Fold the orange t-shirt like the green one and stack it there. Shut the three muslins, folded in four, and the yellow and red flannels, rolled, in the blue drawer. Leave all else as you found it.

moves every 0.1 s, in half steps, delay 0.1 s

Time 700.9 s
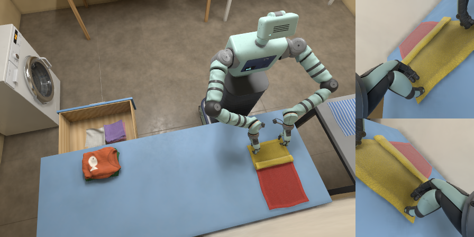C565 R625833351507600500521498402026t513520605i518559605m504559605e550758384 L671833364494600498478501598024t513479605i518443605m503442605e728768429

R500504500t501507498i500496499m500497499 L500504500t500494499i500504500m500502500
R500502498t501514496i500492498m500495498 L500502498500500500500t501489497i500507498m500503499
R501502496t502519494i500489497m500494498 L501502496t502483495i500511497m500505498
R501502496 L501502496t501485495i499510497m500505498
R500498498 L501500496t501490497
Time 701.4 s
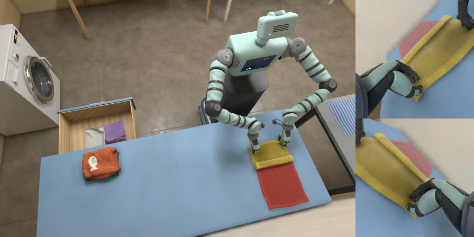C565 R625834351507600500521498402005t514534601i518550603m504554603e551759384 L671834363493600497478502598007t514468602i518450603m503446603e728768429

R500498498i500495499m500498500 L500498498m500502500
R500498498499500498500t500506498m500498500 L500498498t501494498i500505499m500502501
R500498498t500507498i500494498m500498500 L500498498498500500500t501493498m500502501
R500498498m500497500 L500498498i500506498m500502500
R500498498t500508498i499494498 L500498498t501492497i500507498m500502500
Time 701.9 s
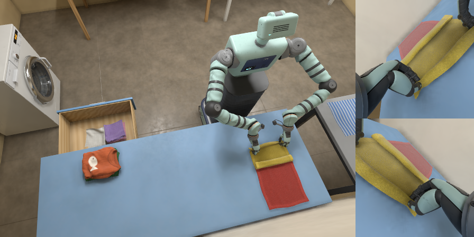C565 R626834350508600499521497402002t514535601i518549604m504551603e550759384 L672834362494600496479503598002t514466602i517452604m503450603e727768429

R500498498498500500500i499493498m500497500 L500498498t501491497m500502500
Rt500508497
Rt500509497i500492498 Li499508498
Ri500492497m500497499 Lt500490496m500502500
Ri500491497
Rt500510496 Lt501489496i500509497
Rm500497499 Lm500502500
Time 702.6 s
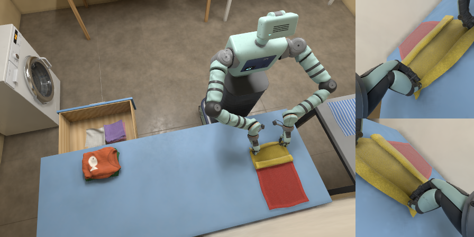C565 R626834349508600498521496402001t514536602i518549604m504549604e550759384 L672834362494600496479503598000t514466603i518453605m503453604e727768429

hold
Lt501488496i500510497
Lm500502499
Li499510496
Lt500487495m500503499
R500498502 Li499511496
R500490498501498502500 L502494499
R503480495503498503500 L503484495500498500500
R504468491506500501500m500497499 L502470490502498500500t501486494
R503460486506500501500 L503456486506500501500m501503499
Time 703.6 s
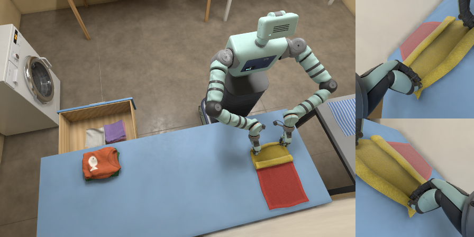C565 R626831348507600501522499402000t514536602i518549604m504549604e551756384 L672831360493600496478502597000t514466603i518453605m503454603e727766428

R504456482506500501500e510464494 L504454482508500502500
R505456481506500501500i499491497m500497499 L505456479506500501500e493466484
R505458477506500501500 L506458475506500501500
R506462473506500501500 L507462471506500501500
R508466467506500501500t501511496m500497499 L508466467506500501500
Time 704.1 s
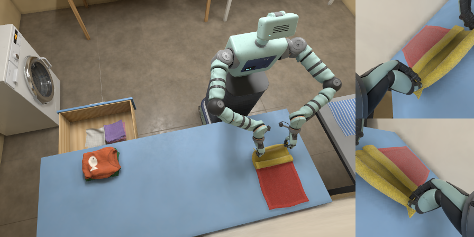C565 R628820341505600507522505403000t514535602i518549605m504548604e553748383 L674820353492600503478495597000t514466603i518453605m504455604e726758425

R508472465506500501500i499491497 L508470465506500501500
R509474463504500501500 L509474463504500501500
R509478463504500501500t501512495i500490496m500496499 L509478461504500501500
R507482461t501512495 L507480461i498511495
R509486459502500500500 L509486459502500500500
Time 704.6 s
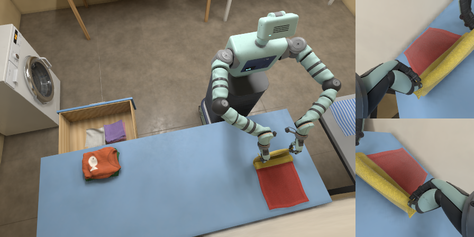C565 R630814331504599511522510403000t514535603i518548605m503547604e559746382 L676814342491599508478490597000t514466603i518453605m504455604e721755421

R509492459i499490496 L509494459
R509500461 L509500459
R509508461498500500500 L509506459
R509512461496500499500 L509512461497500497500
R509518463 L509516463
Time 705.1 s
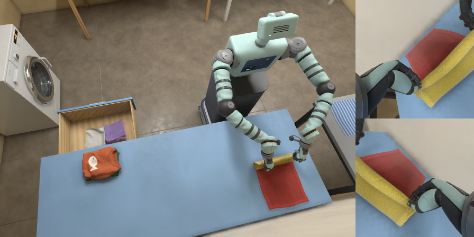C565 R633816319504599512522510403000t514535603i518548605m503547604e569751382 L679816330491599508478490597000t513465603i517453605m504455604e711757416

R506522466496500499500 L508520465496500499500
R506526473494500499500 L507526469494498499500
R505530477494500499500 L506530475492500498500
R502534482494500499500 L504536482492500498500
R503538488492500498500 L505538489494500499500
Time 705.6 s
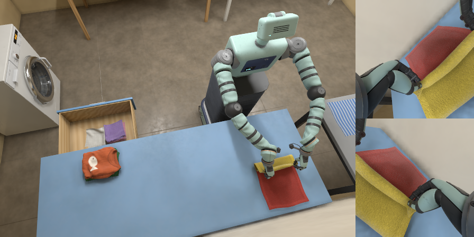C565 R635824310505599509522507403000t514535603i518548605m503547604e580760384 L681824321492600504478494597000t513465603i517453605m504455604e700763413

R501532494 L501530494494500499500
R500520500496500501500 L500520500
R497508505 L499510504
hold
hold
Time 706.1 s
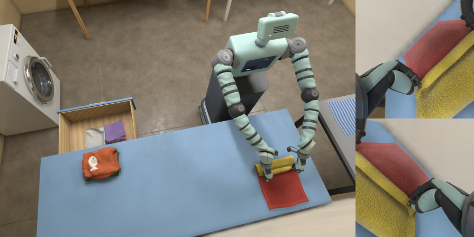C565 R635830308505600505523504403000t514536603i518548605m503547604e584764386 L681830319493600502478497598000t513465603i517453605m504455604e695767413

hold
hold
hold
R498494508 L500494510
hold
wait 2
